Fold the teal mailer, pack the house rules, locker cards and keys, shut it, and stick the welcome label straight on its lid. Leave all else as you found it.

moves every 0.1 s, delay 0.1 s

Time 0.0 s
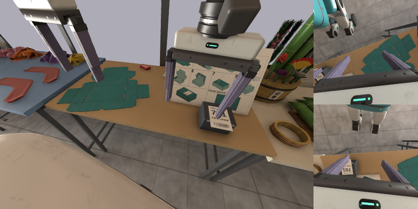C546 R525555301500600500410500544128e585498257 L444542322500600500410500543128e388489273 E526545

hold
R500498500 L500498500
R500493500e500493500 L500493500e500493500
R500486500e500485500 L500486500e500485500
R500480500e500480500 L500480500e500480500
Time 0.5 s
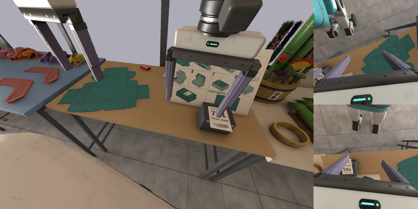C546 R525555301500600500410500544128e584499257 L444542322500600500410500544128e388489273 E526545

R500475500e499478500 L500475500e501478499
R500475500e499478500 L500475500e501478499
R500478500e500479500 L500479500e500479500
R500479500e500479500 L500479500e500479500
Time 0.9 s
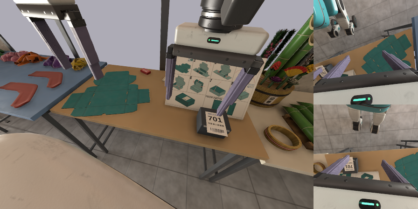C546 R525553301500600500410500544128e584499257 L444540322500600500410500544128e389489273 E526545

R500480500e500479500 L500479500e500479500
R500480500e500480500 L500480500e500480500
R500481500e500480500 L500481500e500480500
R500480500e500480500 L500480500e500480500
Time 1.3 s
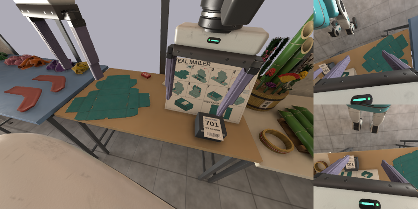C546 R525553301500600500410500544128e584499257 L444540322500600500410500544128e389489273 E526545

R500480500e500480500 L500480500e500480500
R500480500e500480500 L500480500e500480500
R500481500e500480500 L500481500e499480500
R500485500e501482501 L500485500e498482501
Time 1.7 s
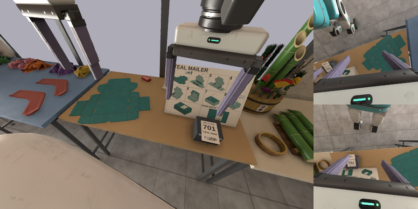C546 R525553301500600500410500544128e584499257 L444540322500600500410500544128e389489273 E526545

R500492500e502488501 L500492500e498488501
hold
hold
hold
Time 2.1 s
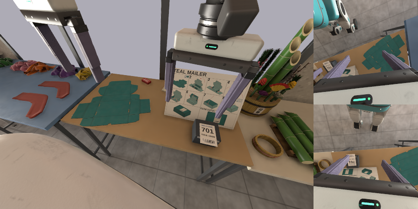C546 R525555301500600500410500544128e585499257 L444543322500600500410500544128e388489274 E526545

L500499500
hold
hold
L499500500500499499500
L497501500500498498500
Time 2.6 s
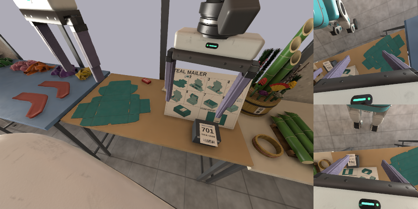C546 R525555301500600500410500544128e585499257 L444542322500600500410500543128e388489273 E526545

L496502499500497498500
L495503498499496497500
L494504498499495495500
L493505498498494494500
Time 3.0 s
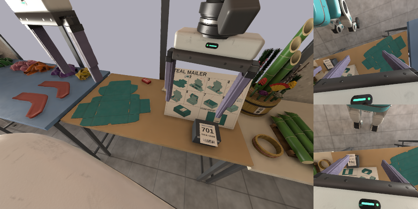C546 R525555301500600500410500544128e584499257 L442543322505600500408505539128e385492273 E526545

L493507498498493493500
L495508497498493493500
L497510496497493492500
L500511496496493491500
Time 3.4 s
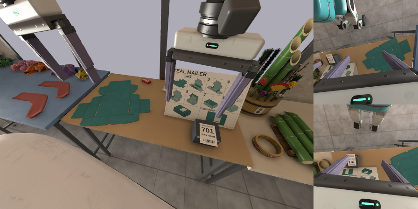C546 R525555301500600500410500544128e585499257 L440547320516599498406516529128e379501271 E526545

L503512496496494491500e488529502
L507513495495496491500e489532506
L511514495495497491500e492534511
L516513495494498491500e495534514
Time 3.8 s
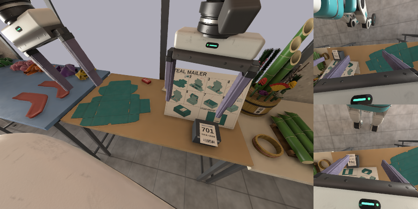C546 R525555301500600500410500544128e585499257 L442552318531595493407531520128e373514272 E526545

L520512494494500492500e499532518
L524511493494501493500e503532523
L528509492495503495500e506529526
L530506491496505496500e510524529
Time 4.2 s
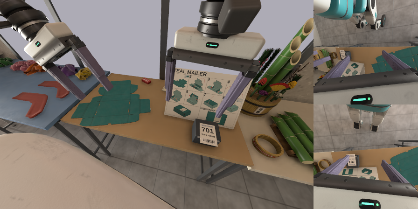C546 R525555301500600500410500544128e585498257 L451557316541590485411544516128e372528279 E526545

L531505489496506498500e514521530
Re501498499 L531503488497506499500e517514531
Re500500499 L530501487499507501500e520507530
L529499486500507503500e523502532
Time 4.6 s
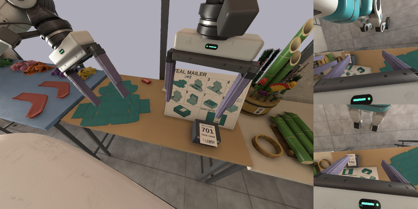C546 R525555301500600500410500544128e585498257 L464559311542588477414547521128e378537292 E526545

Re500498499 L527499486501507505500e524495529
L523500487503507506500e523490525
L519499487505506507500e525485523
L516499488505506507500e523482519
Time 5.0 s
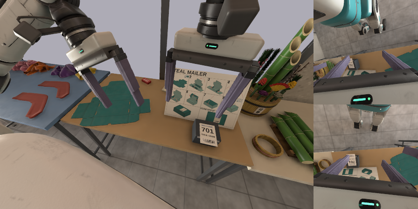C546 R525555301500600500410500544128e584498257 L475559305532592476413538532128e389535306 E526545

L513500490506505508500e522480516
L510501491506503508500e522479513
L508501493507502508500e520476509
L505500495507502508500e518475506
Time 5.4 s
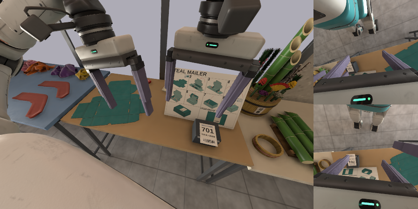C546 R525555301500600500410500544128e584498257 L481559301518597483412524540128e399526313 E526545

L503500496507501508500e517476504
L501500498507501507500e515481503
L500500499506500506500e512483501
L500500500505500505500
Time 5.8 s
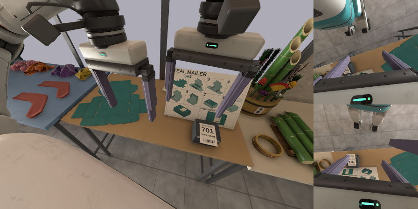C546 R525555301500600500410500544128e584498257 L482559299506600494410508544128e407516316 E526545

L500500500504500504500e507487499
L499500500503500503500
L499500500502500502500
L500500500
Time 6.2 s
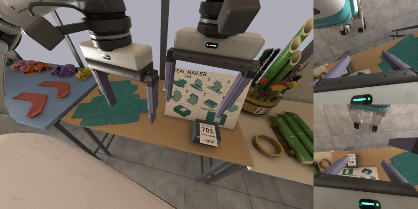C546 R525555301500600500410500544128e584498257 L481559299500600499410501544128e410511316 E526545

L501500500501500500500
hold
L500500500
hold
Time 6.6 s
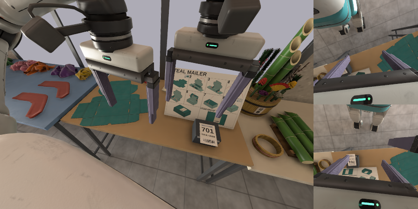C546 R525555301500600500410500544128e584498257 L482559299500600500410500544128e411510316 E526545

B499500503
B496500511
B492500523
B488500534
B485499544
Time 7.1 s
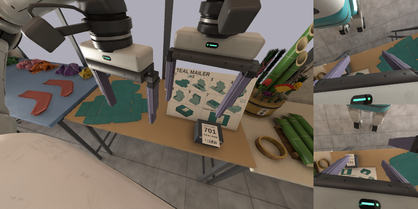C546 R525555301500600500410500544128e584498257 L482559299500600500410500544128e411510316 E526545

R499500500 L499500500 B482499553
R499500500 B479499561
B477499568
L499499499 B475498573
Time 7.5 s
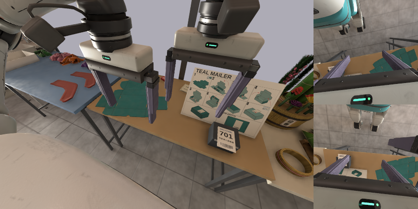C546 R524555301500600500410500544128e584498257 L481559300500600500410500544128e410510315 E526545

B474498576
B474498578
L499500500 B474498578
B474498576
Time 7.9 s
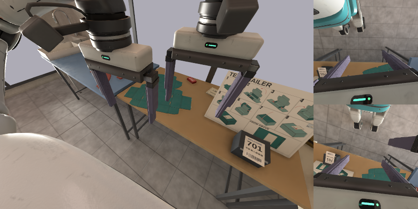C546 R524555301500600500410500544128e584498257 L481559299500600500410500544128e411510316 E526545

B475498573
L501500499 B477498568
B480499561
B483499553
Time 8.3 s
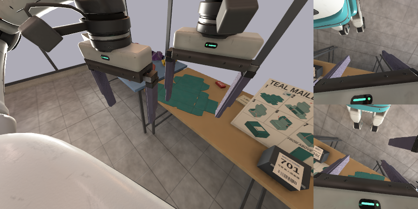C546 R524555301500600500410500544128e584498257 L481559299500600500410500544128e410511316 E526545

B485499544
L501500501 B488500534
B492500523
R501500500 B497500511
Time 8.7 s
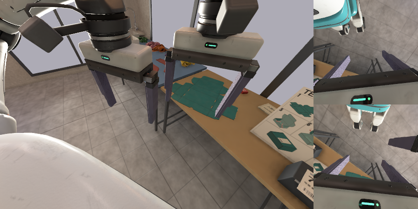C546 R524555301500600500410500544128e584498257 L481559300500600500410500544128e411511316 E526545

L502500500 B502500506
L502500500 B510500510
B519500521
R500501502 B528501532
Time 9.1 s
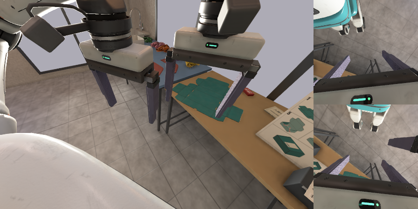C546 R524555301500600500410500544128e584498257 L482559299500600501410500544128e411510316 E526545

L499501502 B537502542
B545502551
B552503560
R499501501 B558503566
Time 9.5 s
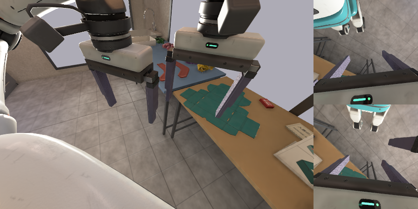C546 R525555301500600500410500544128e584498257 L481559300500600501410500544128e411510316 E526545

B563504571
B566505575
B567505578
L499500500 B568505579
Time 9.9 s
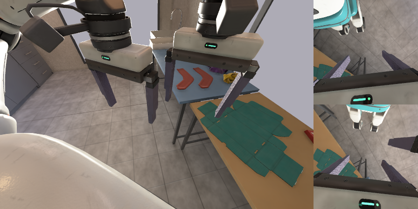C546 R524555301500600500410500544128e584498257 L481559300500600500410500544128e410510316 E526545

B568505578
B566505575
B563504572
B558504567
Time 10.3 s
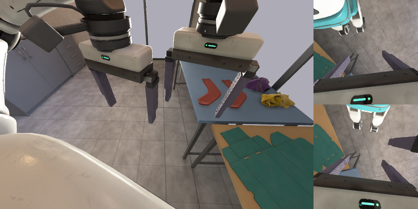C546 R524555301500600500410500544128e584498257 L481559299500600500410500544128e410510315 E526545

B552503560
B546502552
R500499499 B538502544
B530501534
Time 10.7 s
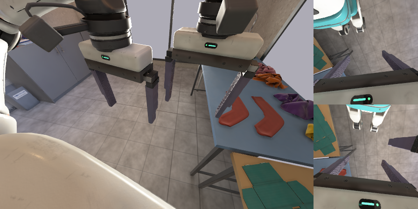C546 R524555301500600500410500544128e584498257 L481559299500600500410500544128e410510315 E526545

B521500524
B511500513
R501500498 L501500499500500500500 B503500503
B500500494
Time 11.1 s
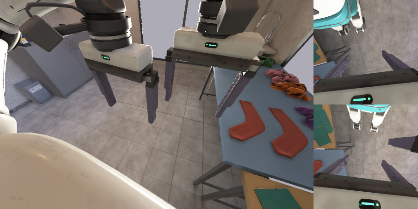C546 R524555301500600500410500544128e584498256 L481559299500600500410500544128e410510315 E526545

B501500487
R501500501 B503500481
B504500475
L501500500 B504500468
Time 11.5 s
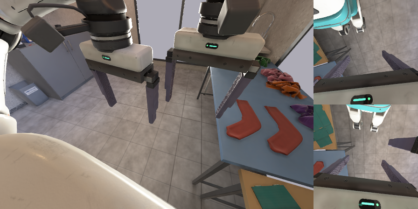C546 R525555301500600500410500544128e585498257 L482559299500600500410500544128e411511316 E526545

B504500461
R501500500 B505500455
R501500500 B506499450
B507499445
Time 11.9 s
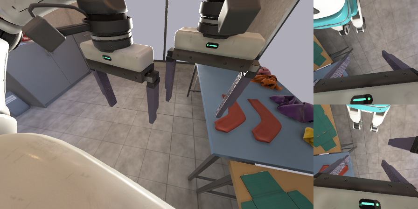C546 R525555301500600500410500544128e585498257 L482559299500600500410500544128e411510316 E526545

B507500440
B508500435
R500500500 L500500500 B508500431
B508499427
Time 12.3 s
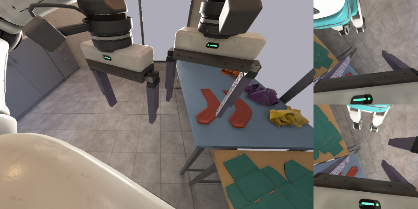C546 R525555301500600500410500544128e585498257 L482559299500600500410500544128e411510316 E526545

B509499424
B509499421
B509500419
B509499417
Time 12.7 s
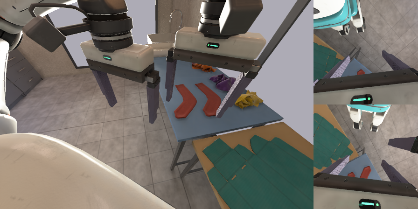C546 R525555301500600500410500544128e585498257 L482559299500600500410500544128e411510316 E526545

B510499416
B510499416
B510500416
B509499417
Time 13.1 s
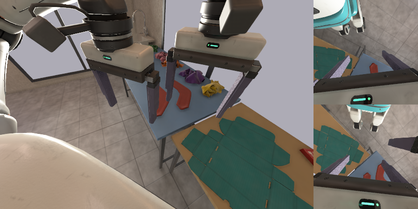C546 R525555301500600500410500544128e585498257 L482559299500600500410500544128e411510316 E526545

R500500499 B509499418
B509499419
B509500421
B509500424
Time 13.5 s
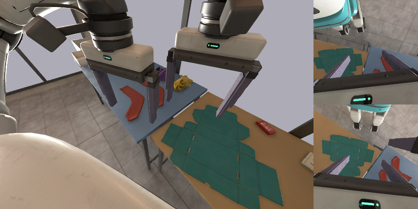C546 R525555301500600500410500544128e585498257 L482559299500600500410500544128e411510316 E526545

B509500428
B508499431
B507499435
B507499440
